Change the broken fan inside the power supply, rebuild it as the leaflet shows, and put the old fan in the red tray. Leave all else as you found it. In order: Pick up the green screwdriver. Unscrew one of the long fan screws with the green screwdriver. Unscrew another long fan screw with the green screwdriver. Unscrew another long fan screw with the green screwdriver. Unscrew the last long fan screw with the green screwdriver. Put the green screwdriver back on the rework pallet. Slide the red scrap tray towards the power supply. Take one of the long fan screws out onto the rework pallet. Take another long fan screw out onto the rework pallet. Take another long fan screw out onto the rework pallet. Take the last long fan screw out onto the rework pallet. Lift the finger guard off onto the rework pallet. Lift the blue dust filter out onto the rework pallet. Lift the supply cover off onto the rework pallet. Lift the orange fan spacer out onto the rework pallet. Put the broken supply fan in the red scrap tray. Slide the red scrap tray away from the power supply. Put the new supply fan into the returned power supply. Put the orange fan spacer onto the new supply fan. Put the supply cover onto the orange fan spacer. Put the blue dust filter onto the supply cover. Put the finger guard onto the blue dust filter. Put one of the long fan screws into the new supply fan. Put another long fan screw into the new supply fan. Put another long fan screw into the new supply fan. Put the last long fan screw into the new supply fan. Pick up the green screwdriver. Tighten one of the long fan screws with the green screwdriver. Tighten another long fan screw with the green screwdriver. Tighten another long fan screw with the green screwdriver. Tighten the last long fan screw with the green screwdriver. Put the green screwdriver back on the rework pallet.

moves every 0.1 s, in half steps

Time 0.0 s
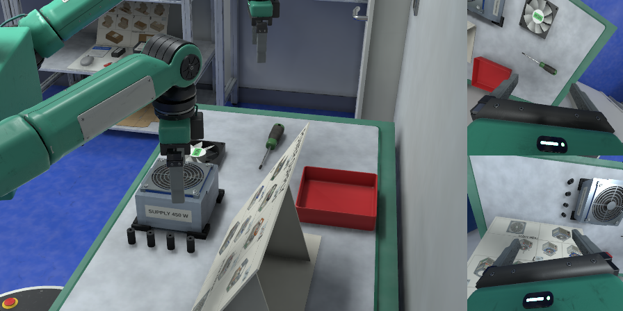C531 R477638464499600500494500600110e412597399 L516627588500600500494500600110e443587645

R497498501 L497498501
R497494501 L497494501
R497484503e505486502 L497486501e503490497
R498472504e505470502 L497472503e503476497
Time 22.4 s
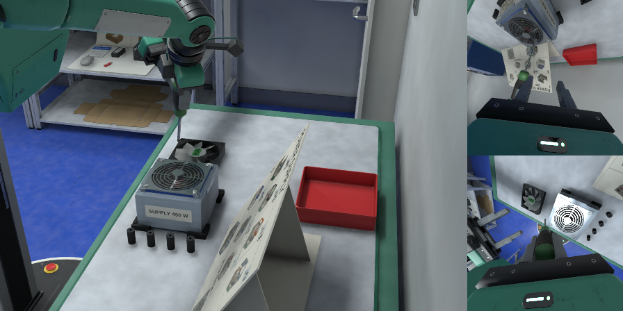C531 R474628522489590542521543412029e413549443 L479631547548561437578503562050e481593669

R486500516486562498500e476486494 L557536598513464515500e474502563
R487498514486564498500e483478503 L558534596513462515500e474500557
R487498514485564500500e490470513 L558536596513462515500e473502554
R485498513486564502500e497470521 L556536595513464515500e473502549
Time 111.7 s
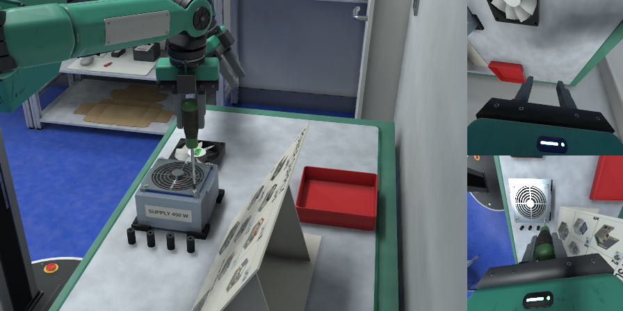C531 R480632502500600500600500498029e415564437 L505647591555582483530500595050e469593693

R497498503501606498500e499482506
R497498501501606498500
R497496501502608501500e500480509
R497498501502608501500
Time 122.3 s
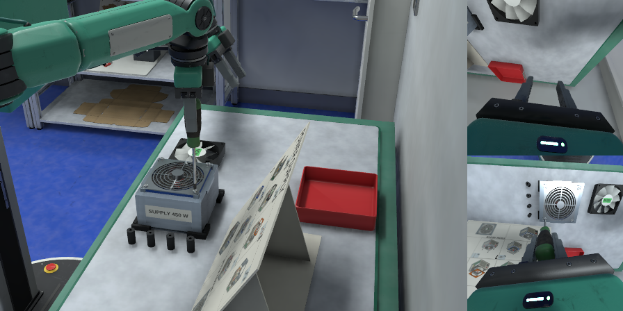C531 R481632502500600501508500600029e416572435 L505647591555582483530500595050e469593693

R496496500500602500500
R497496501501606498500
R498498499501606498500e498486504
R497498497502608501500
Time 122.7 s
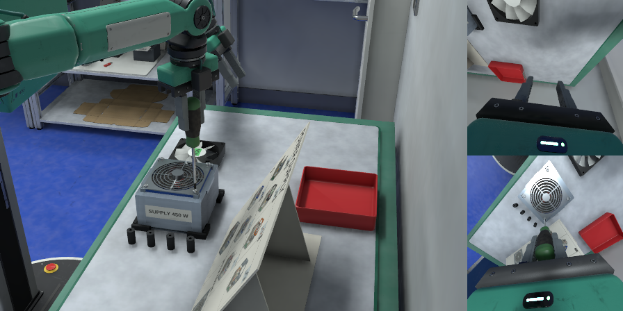C531 R481632502500600500570500572029e415569436 L505647591555582483530500595050e469593693

R496498498502608501500e498484504
R496498500500608500500
R496498500500608500500
R497498501501606498500e499484506
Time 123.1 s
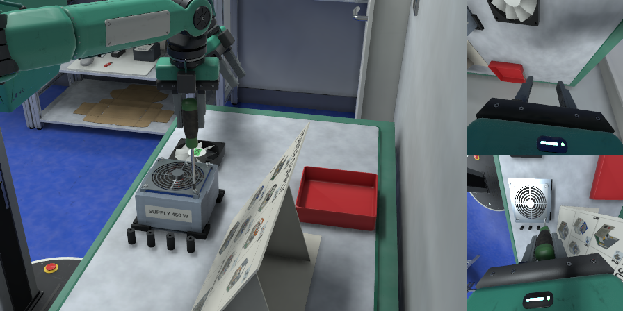C531 R480632502500600500599500487029e415566437 L505647591555582483530500595050e469593693

R497498501501606498500
R495496502502608501500
R495498502502606501500e502482510
R497498501500606500500
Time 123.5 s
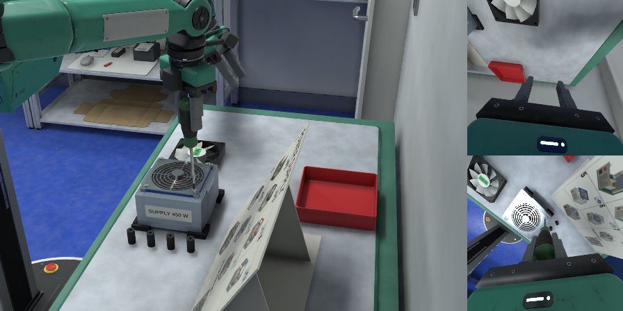C531 R480632502500600500558500419029e414562438 L505647591555582483530500595050e469593693

R497498501500606500500
R497498501500606500500e500480509
R497498501500606500500
R497496501501606498500e501480512
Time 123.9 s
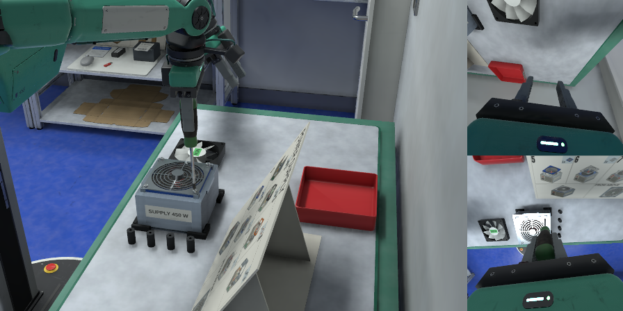C531 R480632502500600500481500402029e414557440 L505647591555582483530500595050e469593693

R499496502501608498500
R498498504502608501500e501476513
R497498501502606501500
R499498502500606500500
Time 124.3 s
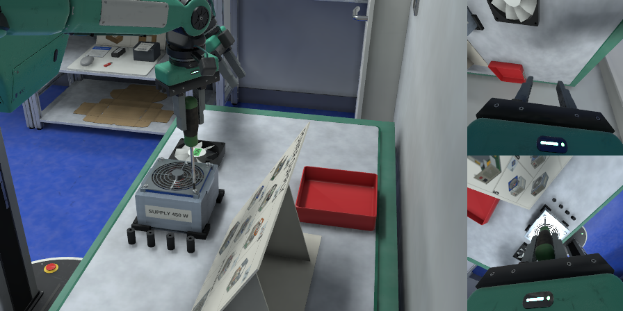C531 R480632503500600501415501448029e413552442 L505647591555582483530500595050e469593693

R499498502500606500500e504474520
R500500500502600501500
R498502499500562500500
R497508501500514500500
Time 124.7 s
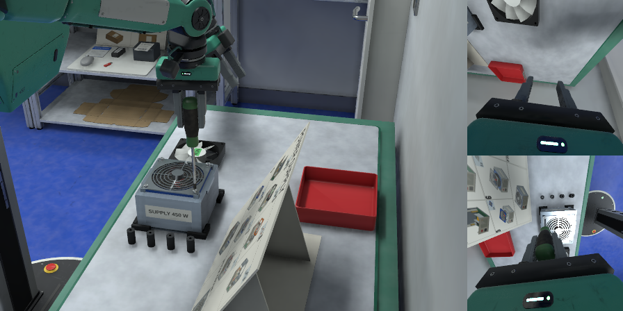C531 R481632503500600500400500509029e413547445 L505647591555582483530500595050e469593693

R496508500500458500500
R496506498500414500500e505524489
R496504498500396500500
R496504498500392500500
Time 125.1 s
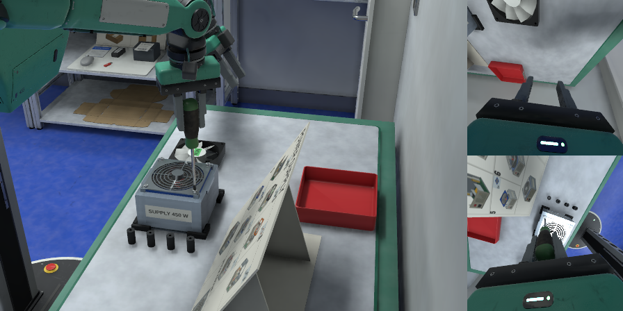C531 R480633503500600500408500461029e414551443 L505647591555582483530500595050e469594693

R496504498500390500500
R497504497500390500500e507526490
R496504498500392500500
R498504499500392500500
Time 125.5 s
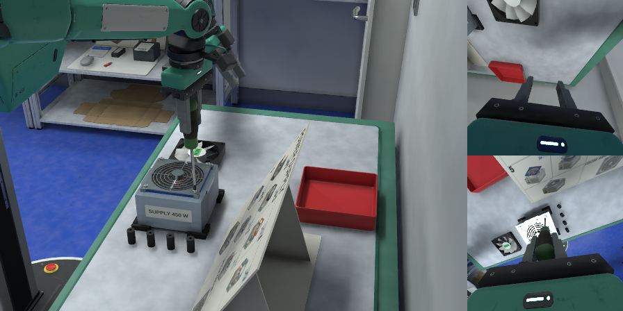C531 R480633502500600500466500406029e414556440 L505647591555582483530500595050e469593693

R498504499500390500500
R498504499500392500500e505522494
R498504499500392500500
R498504499500390500500
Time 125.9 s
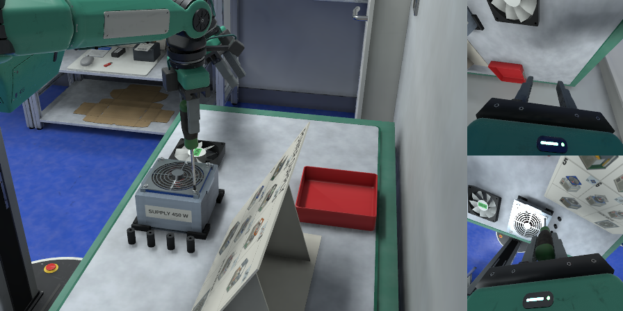C531 R480633502500600500546500411029e415561438 L505647591555582483530500595050e469593693

R498504499500392500500e505522494
R498504499500392500500
R498504499500390500500
R498504499500390500500e504520495
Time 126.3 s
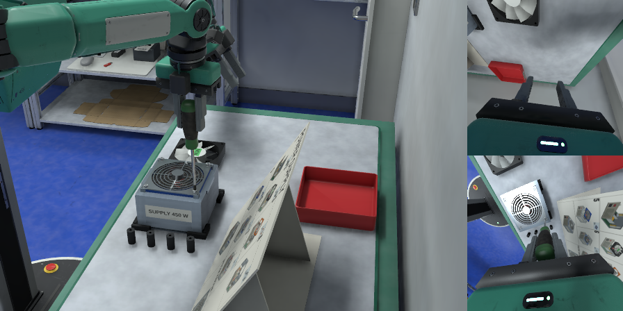C531 R480633502500600500593500463029e415565437 L505647591555582483530500595050e469593693

R498504499500390500500
R498504499500392500500
R497504501500392500500e505518498
R497504501500392500500
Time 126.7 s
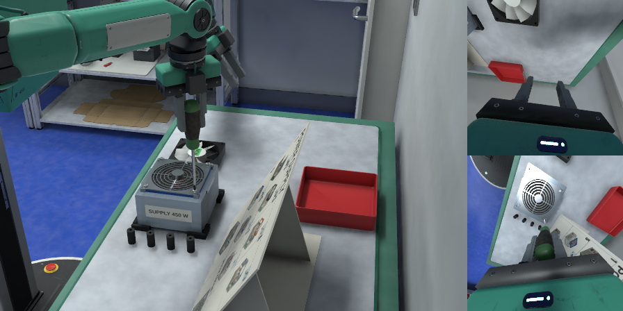C531 R480633502500600500586500552029e416568436 L505647591555582483530500595050e469593693

R497504501500392500500
R497504501500390500500e505518498
R497504501500392500500
R499504502500398500500
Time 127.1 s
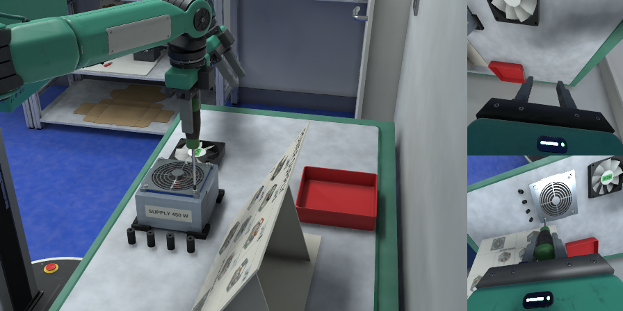C531 R480633502501600500530500595029e416571435 L505647591555582483530500595050e469593693

R499504502500436500500
hold
R498504499
hold
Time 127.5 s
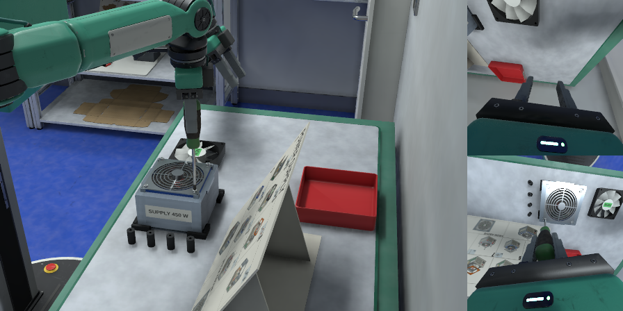C531 R481633503500600500493500600029e417573435 L505647591555582483530500595050e469593693

hold
R498492499
R497484501500504500500
R490484502500530500500e496486500
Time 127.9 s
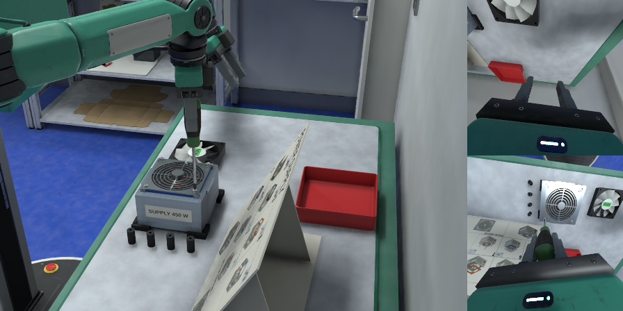C531 R481631503500600500494500600029e416572435 L505647591555582483530500595050e469593693

R485492504502558501500e497484503
R480496504502580501500e494488499
R479498504500594500500e494488499
R479500504500600500500e494488499
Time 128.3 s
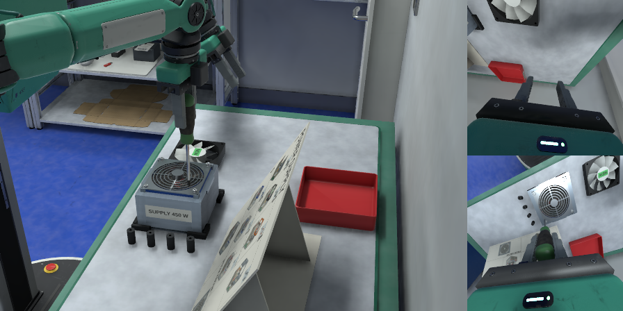C531 R477631503500600500550500587029e414569435 L505647591555582483530500595050e469593693

R480498504503600499500e492488499
R478498505502600501500e492486499
R479496504500600500500e493484501
R479496504500600500500e493484501
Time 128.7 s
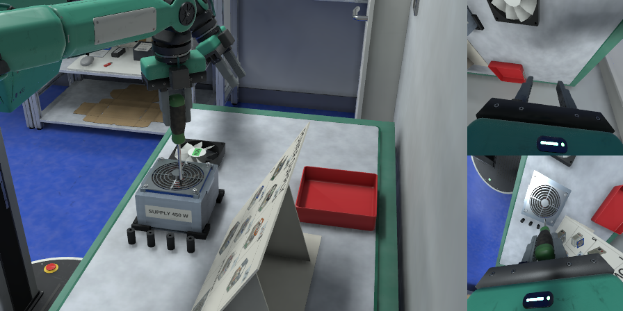C531 R473630504500600500596500528029e412565435 L505647591555582483530500595050e469593693

R478498505502600501500e490486498
R478498505502600501500e493484501
R479500504500600500500e493484501
R480498504500600500500e493486501
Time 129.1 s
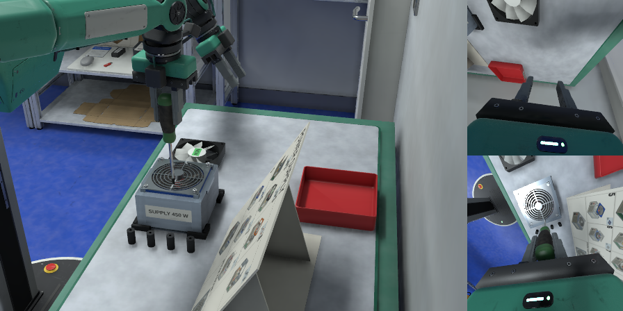C531 R469630505500600500593500463029e410562435 L505647591555582483530500595050e469593693

R478498505500602500500e492484503
R478496505500602500500e490480502
R478498505500600500500e492480503
R479498504500600500500e492480503
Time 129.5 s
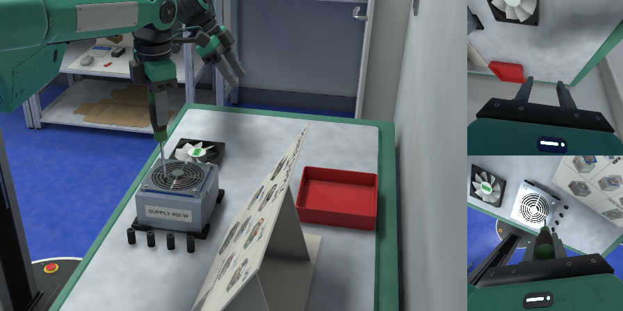C531 R465630506500600500540500408029e407558435 L505647591555582483530500595050e469593693

R479498504503600499500e491480505
R478498505502602501500e491478505
R478498505500600500500e492478507
R478498505500600500500e492478507
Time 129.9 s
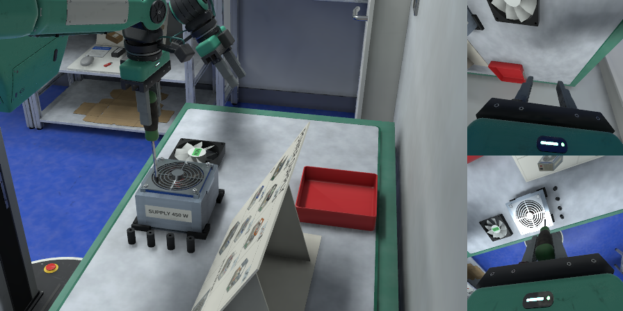C531 R460631507500600500456500410029e405553436 L505647591555582483530500595050e469593693

R480498504500600500500e492478507
R479498504500596500500e491476509
R479498504502592501500e491478509
R483498503502576501500e494480508
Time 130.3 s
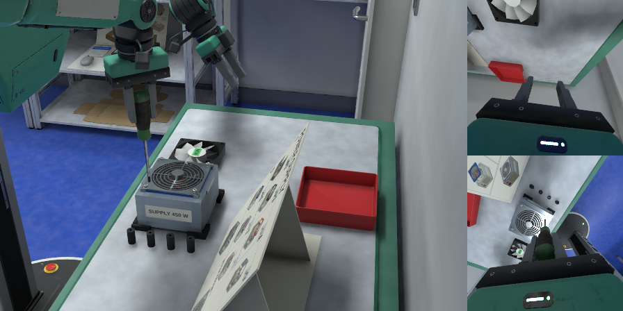C531 R456631508500600500407500463029e402547437 L505647591555582483530500595050e469593693

R488498503500556500500
R493498501500530500500
hold
hold
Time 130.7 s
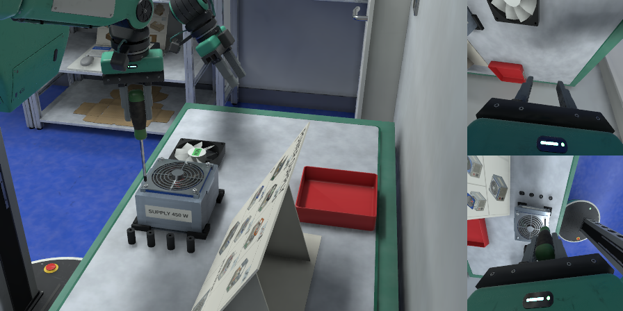C531 R455631508500600500401500489029e401545438 L505647591555582483530500595050e469593693

R497498501
hold
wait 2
R497504501
R499510502
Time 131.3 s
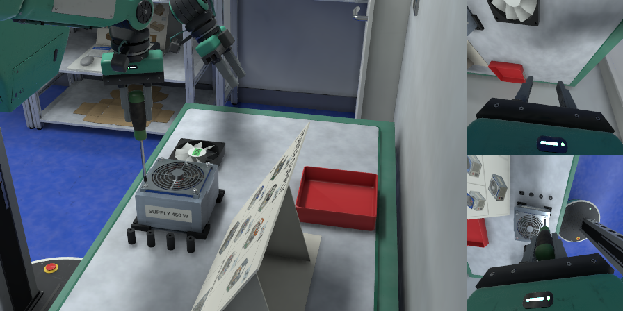C531 R455631509500600500401500488029e401545438 L505647591555582483530500595050e469593693

R499512502
R497512501500492500500
R496508500500454500500
R496506500500414500500
